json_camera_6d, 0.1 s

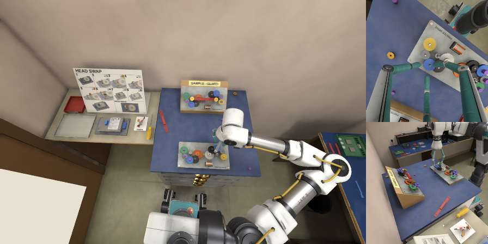R 199 129 883, 0 47 88, -100 0 0, 40, tips 0 -27 199, 23 13 199, -23 13 199. Base. Camera 909, 0 -48 -88
{"arm": {"position": [0.199, 0.129, 0.883], "rotation": [0.004, 0.882, -0.472, -1.000, 0.004, -0.001], "gripper": 0.040, "thumb": [0.000, -0.027, 0.199], "index": [0.023, 0.013, 0.199], "middle": [-0.023, 0.013, 0.199]}, "base": [0.000, 0.000, 0.000]}

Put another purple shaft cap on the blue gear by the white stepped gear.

{"arm": {"position": [0.214, 0.081, 0.902], "rotation": [0.057, 0.879, -0.473, -0.998, 0.050, -0.027], "gripper": 0.041, "thumb": [0.000, -0.027, 0.199], "index": [0.023, 0.013, 0.199], "middle": [-0.023, 0.013, 0.199]}, "base": [0.000, 0.000, 0.000]}
